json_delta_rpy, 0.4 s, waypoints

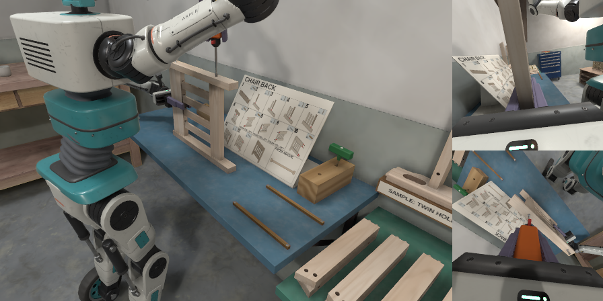R 350 -245 443, 22 7 -97, -36 93 -1, 42. L 396 -40 162, -25 -97 0, -97 25 0, 20. Base. Camera -364 -839 563, 69 54 -49, 62 -79 1

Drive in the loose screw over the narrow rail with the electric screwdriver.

{"right": {"position": {"x": 0.7, "y": -0.8, "z": -6.0}, "rotation": {"roll": 0.3, "pitch": 0.4, "yaw": -1.5}, "grip": 0.25}, "left": {"position": {"x": 0.6, "y": -0.3, "z": 0.1}, "rotation": {"roll": 0.1, "pitch": 0.1, "yaw": 0.4}, "grip": 0.00}}
